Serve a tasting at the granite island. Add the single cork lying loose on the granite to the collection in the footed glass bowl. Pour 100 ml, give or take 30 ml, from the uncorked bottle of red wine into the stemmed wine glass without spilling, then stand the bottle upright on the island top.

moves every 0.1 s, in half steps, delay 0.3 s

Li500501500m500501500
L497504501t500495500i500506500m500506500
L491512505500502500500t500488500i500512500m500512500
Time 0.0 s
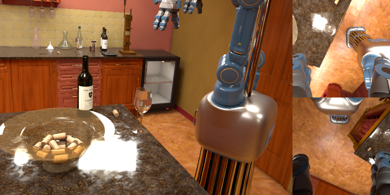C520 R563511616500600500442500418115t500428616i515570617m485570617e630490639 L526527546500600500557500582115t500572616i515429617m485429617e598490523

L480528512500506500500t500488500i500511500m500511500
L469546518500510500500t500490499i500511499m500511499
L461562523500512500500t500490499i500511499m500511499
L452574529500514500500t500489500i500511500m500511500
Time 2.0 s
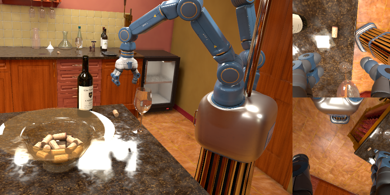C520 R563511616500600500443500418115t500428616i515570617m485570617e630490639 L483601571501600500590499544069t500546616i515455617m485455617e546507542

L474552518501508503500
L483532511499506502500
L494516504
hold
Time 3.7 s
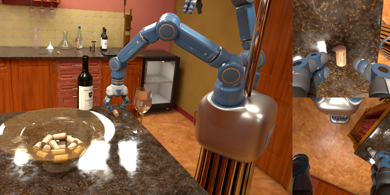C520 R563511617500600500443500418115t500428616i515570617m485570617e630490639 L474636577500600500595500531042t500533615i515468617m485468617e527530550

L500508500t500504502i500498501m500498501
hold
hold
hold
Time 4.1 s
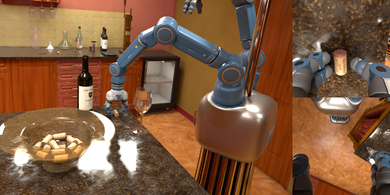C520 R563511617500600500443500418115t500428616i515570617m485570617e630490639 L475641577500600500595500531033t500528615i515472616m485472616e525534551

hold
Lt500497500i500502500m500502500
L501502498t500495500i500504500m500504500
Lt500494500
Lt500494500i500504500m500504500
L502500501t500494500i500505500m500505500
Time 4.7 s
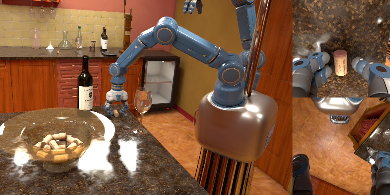C520 R563511616500600500443500418115t500428616i515570617m485570617e630490639 L475641577500600500595500531036t500530616i515471617m485471617e525534551

Lt500494500
Lt500494500i500505500m500505500
Lt500494500i500505500m500505500
Lt500499499i500501500m500501500
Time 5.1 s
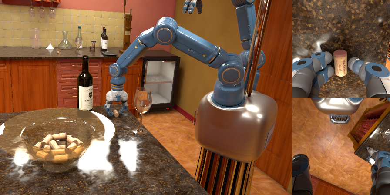C520 R563511616500600500443500418115t500428616i515570617m485570617e630490639 L475641577500600500595500531025t500523616i515476617m485476617e525534551

L500498500t500496498i500502499m500502499
L501492498501498503500t500493495i500505497m500505497
L500480496500492504500t500490494i500507496m500507496
L495462485500486506500t500491495
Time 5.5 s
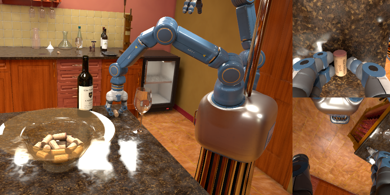C520 R563511616500600500443500418115t500428616i515570617m485570617e630490639 L475641577500600500595500531020t500520617i515478618m485478618e525534551

L491448473499480508500i500508497m500508497
L487436456499472513500
L481430439499468514500
L476430428499468514500
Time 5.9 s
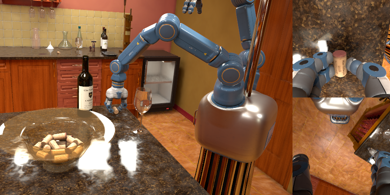C520 R563511617500600500443500418115t500428616i515570617m485570617e630490639 L474635574496600500592504538018t500519615i515478617m485478617e527530550

L476434424499468514500
L476438420499468514500
L475442417499468513500
L475444415499468513500
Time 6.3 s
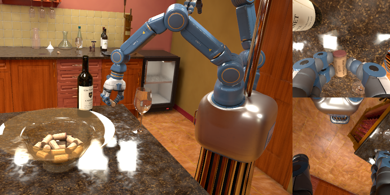C520 R563511616500600500443500418115t500428616i515570617m485570617e630490639 L470621561486599497580513559018t500519615i515478617m485478617e534519546

L474448413497468514500
L472452412496468516500
L473458410499468514500
L472462407499468514500
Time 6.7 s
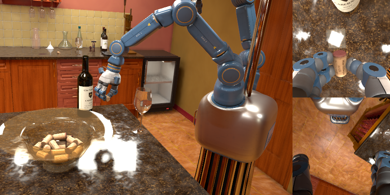C520 R563511616500600500443500418115t500428616i515570617m485570617e630490639 L464608542477597491561521576018t500519615i515478617m485478617e540513540

L471468405499468514500
L471476405499468514500
L471482405499466514500e490518477
L469490404498466516500
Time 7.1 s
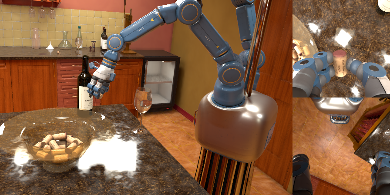C520 R563511616500600500443500418115t500428616i515570617m485570617e630490639 L458599522470594484538528588018t500519615i515478617m485478617e542511536

L469498404498468516500
L469506404499468514500
L471514405499468514500
L472524407496468516500
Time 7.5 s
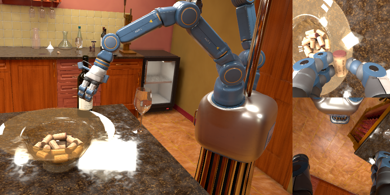C520 R563511616500600500443500418115t500428616i515570617m485570617e630490639 L451596501465590474511531594018t500519615i515478617m485478617e540515531

L472532412496468516500
L474540419498468516500
L475546428499468514500
L480548443499470514500
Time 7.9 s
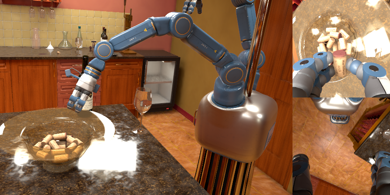C520 R563511616500600500443500418115t500428616i515570617m485570617e630490639 L444600481463586464484532593018t500519615i515478617m485478617e533525527

L486548458499474513500
L493542474498480510500
L495534485497486507500
L498524495498490506500
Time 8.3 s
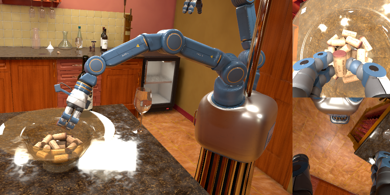C520 R563511616500600500443500418115t500428616i515570617m485570617e630490639 L439610466463581455460530586018t500519615i515478617m485478617e526541524

L499518497499492504500t500493497i500508496m500508496
L500510500
L500502500499498502500
hold
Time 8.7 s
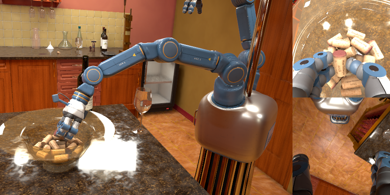C520 R563511616500600500443500418115t500428616i515570617m485570617e630490639 L438617463464579450449528581018t500519615i515478617m485478617e524550524

hold
L503500499t500494497i500506497m500506497
Lt500498499i500502499m500502499
Lt500501500i500499500m500499500
Lt500501500
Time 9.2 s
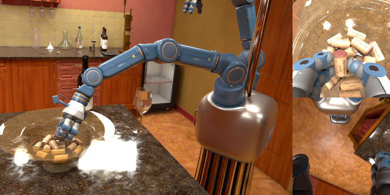C520 R563511616500600500443500418115t500428616i515570617m485570617e630490639 L438618463464578449448528580018t500519616i515479617m485479617e523551524

Lt500502500i500498500m500498500
Lt500502500i500497500m500497500
Lt500507500i500494500m500494500
Lt500507499
Li500497500m500497500
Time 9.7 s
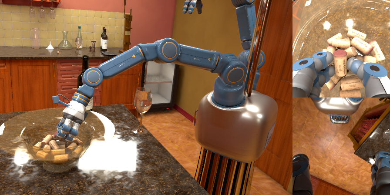C520 R563511616500600500443500418115t500428616i515570617m485570617e630490639 L438618463464578449448528580021t500521616i515477617m485477617e523551524

Lt500503500
hold
hold
hold
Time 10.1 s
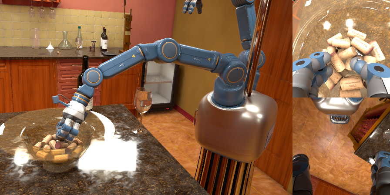C520 R563511616500600500443500418115t500428616i515570617m485570617e630490639 L438618463464578449448528580032t500527616i515473617m485473617e523551524

Le496504509
Le492508514
Le493508519
Le492508516
Le492510516
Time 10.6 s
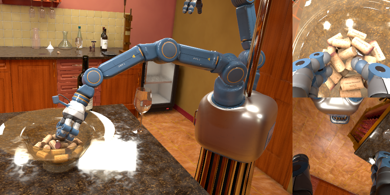C520 R563511616500600500443500418115t500428616i515570617m485570617e630490639 L439618463464578449448528580034t500529616i515473617m485472617e523551525

Lt500502500i500498500m500498500e493510517
L502490501t500508500i500492500m500492500
L502478505500502504500t500513500i500487500m500487500
L508458514501504509500t500517500i500483500m500483500
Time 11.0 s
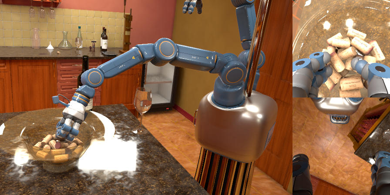C520 R563511616500600500443500418115t500428616i515570617m485570617e629490639 L438618463464578449448528580034t500529616i515472617m485472617e521553529

L513442527499506514500t500519499i500481500m500481500
L519432544497508518500t500520499i500480500m500480500
L525430561496510522500t500520500i500480500m500480500
L528440576498510523500t500517500i500483500m500483500
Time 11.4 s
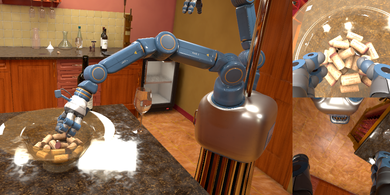C520 R563511616500600500443500418115t500428616i515570617m485570617e629490639 L439612465459577450448526582059t500542616i515460617m485460617e522547532

L532454583498510521500
L533464586496510520500i500494499m500494499
L533470590496510520500
L534476593498508521500
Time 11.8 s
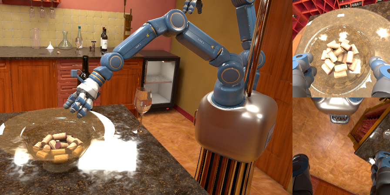C520 R563511617500600500443500418115t500428616i515570617m485570617e629490639 L445598480444567452451519585103t500564616i515439618m485439618e530525542

L534482595499508519500
L531488596497508518500
L529492595497508518500
L529498597497508518500
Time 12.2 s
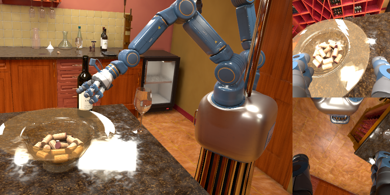C520 R563511616500600500443500418115t500428616i515570617m485570617e629490639 L451592497432558455454514588110t500567616i515435617m485435617e539512554

L527504596496510520500
L524510598496510520500
L522516599498510521500
L517522599498510521500e497524552
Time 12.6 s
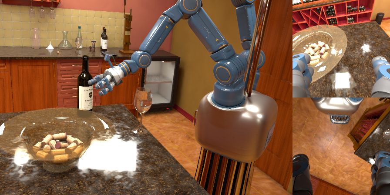C520 R563511616500600500443500418115t500428616i515570617m485570617e629490639 L459590521420545459459509591110t500568616i515435617m485435617e546507565

L513528598496510520500
L507538593496510522500e482552562
L501546591498510523500e469560540
L494552586498510523500e460568530
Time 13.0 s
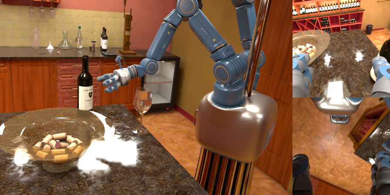C520 R563511616500600500443500418115t500428616i515570617m485570617e629490639 L463594543412531465465505593110t500568616i515435617m485435617e548510577

L488556579497512525500e464584544
L486556570498512523500
L486550559497510518500
L490534541499506514500
